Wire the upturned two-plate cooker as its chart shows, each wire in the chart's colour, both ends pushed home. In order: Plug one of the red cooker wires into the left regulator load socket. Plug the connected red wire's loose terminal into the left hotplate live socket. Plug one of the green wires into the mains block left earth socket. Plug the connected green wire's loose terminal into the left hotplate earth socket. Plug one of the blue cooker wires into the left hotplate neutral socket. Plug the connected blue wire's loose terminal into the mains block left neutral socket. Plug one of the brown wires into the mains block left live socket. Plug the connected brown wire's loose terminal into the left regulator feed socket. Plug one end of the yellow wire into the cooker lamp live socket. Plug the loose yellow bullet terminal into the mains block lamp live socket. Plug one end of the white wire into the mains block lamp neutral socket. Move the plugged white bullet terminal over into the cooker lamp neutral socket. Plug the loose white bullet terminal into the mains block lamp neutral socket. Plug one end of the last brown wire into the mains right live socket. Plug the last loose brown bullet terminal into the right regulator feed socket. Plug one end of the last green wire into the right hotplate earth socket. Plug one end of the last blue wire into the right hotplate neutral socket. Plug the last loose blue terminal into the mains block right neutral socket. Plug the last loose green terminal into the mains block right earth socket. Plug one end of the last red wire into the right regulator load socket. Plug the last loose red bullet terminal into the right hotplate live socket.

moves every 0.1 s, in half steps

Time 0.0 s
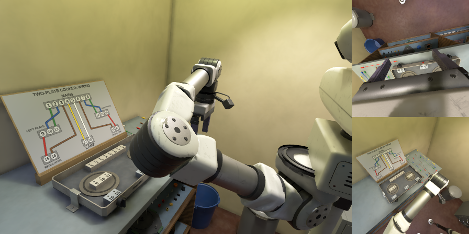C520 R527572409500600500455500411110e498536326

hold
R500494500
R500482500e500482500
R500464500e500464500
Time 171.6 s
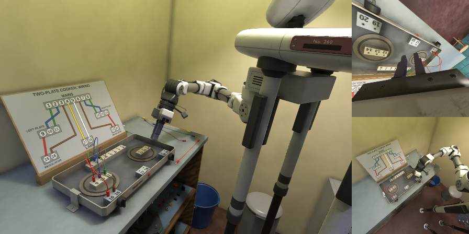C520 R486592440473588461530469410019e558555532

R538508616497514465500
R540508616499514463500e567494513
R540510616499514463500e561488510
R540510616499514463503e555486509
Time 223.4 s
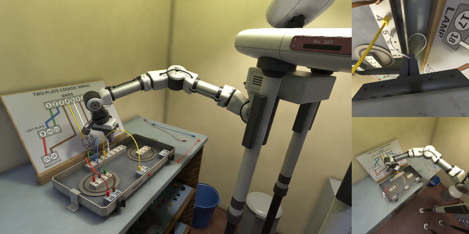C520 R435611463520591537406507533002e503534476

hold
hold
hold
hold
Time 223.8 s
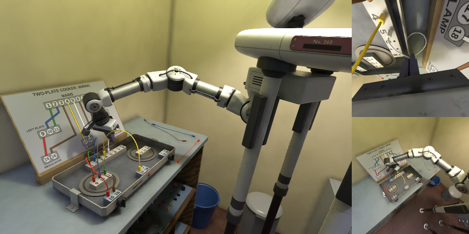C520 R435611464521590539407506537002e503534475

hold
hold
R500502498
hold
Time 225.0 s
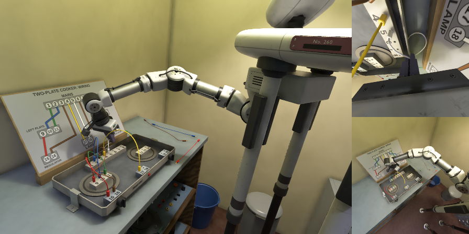C520 R436611464521590538407507536002e503534475

hold
hold
hold
hold
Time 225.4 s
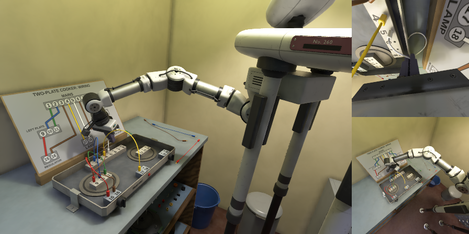C520 R436611464521590538407507536002e503534475

hold
hold
hold
hold
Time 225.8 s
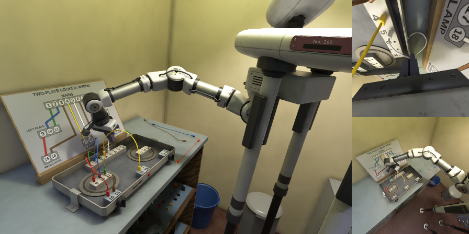C520 R436611464521590538407507536002e503534475

hold
R500500500502500500517
R500496500500498500500
R497484495496492499500
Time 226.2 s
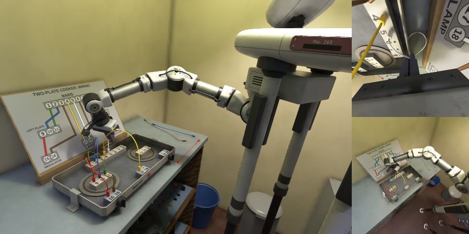C520 R436611464521590539407506536002e503534475

R494468491492482500500
R492458486487474502500
R493456484485470501500
R494462487485468501500
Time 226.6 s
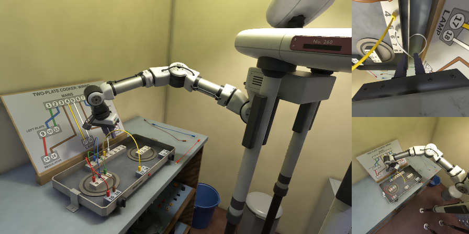C520 R434604462515593535403508521019e505530478

R498472487485464503500e521472527
R504484489483454505500
R508494489480444506500e534496564
R511502488480436510500
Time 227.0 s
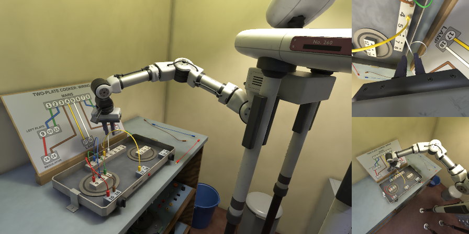C520 R435600459505596528400507494019e510526486

R510504490481434513500
R513504488485430515500
R513502486489430516500
R515502487492430519500e548502556
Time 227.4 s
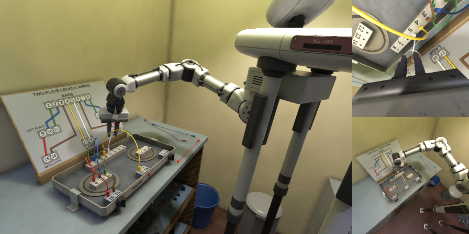C520 R437601457484598513417493445019e519527500

R513502488496430522500e549502552
R513502488499430524500e551506553
R513504488501432527500e551514553
R513504488504432529500e550516548
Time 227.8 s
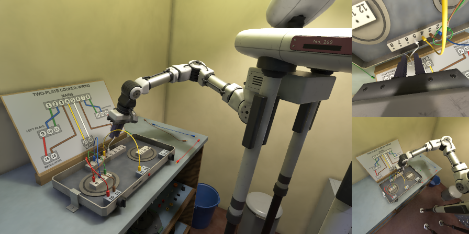C520 R439601454467594501449483416019e528528511

R513504488508434532500e548518544
R513502488512436535500e547518540
R514502489513438535500e548518538
R514502489515442536500e544518533
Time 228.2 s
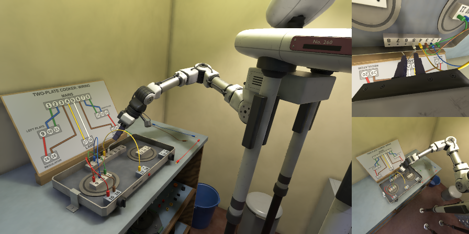C520 R442602452449585487495482402019e538532519

R513504488517448536500e537518528
R506512489514458531500e525522519
R500520492511468525500
R491532494509480516500
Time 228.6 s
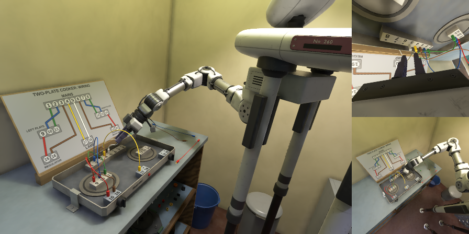C520 R444603450437574476531496405019e544536523

R487536493504490509500
R489528496
R494512499
hold
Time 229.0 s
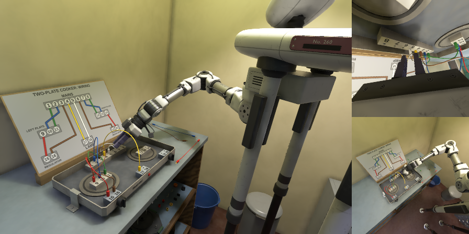C520 R442609449435571474538501407019e542541524

hold
hold
hold
hold
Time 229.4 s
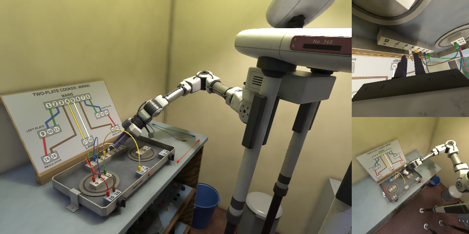C520 R442609449435571474538501407019e542541524

hold
hold
hold
hold
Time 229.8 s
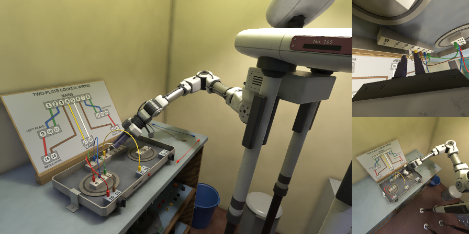C520 R442609449435571474538501407019e542541524

R509490504
R519480508
R525472509
R523474509e522472504
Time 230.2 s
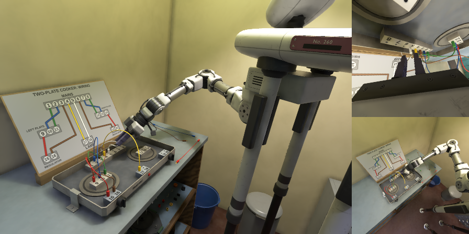C520 R445606450435571474538501407019e545539525

R515484505
hold
hold
hold
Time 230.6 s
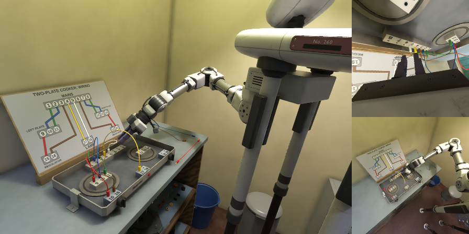C520 R447604451435571474538501407019e547536525

R513504507
R528510512
R539520518502500500500
R538530516
